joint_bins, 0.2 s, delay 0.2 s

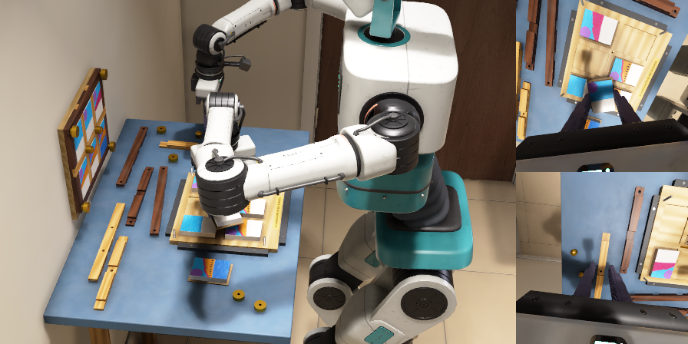R joints 78 50 -89 104 -99 84 -124, 452 -239 58, 0 0 -100, 4 100 0, 31. L joints 85 27 -96 112 -97 84 22, 377 71 73, 0 0 -100, -90 -44 0, 54. Torso joints 309. Base. Camera 174 1424 1207, 8 -79 -60, -99 -11 1

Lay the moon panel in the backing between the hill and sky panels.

128 128 128 128 128 128 128 61 124 113 132 106 127 130 190 87 128 128 128 128
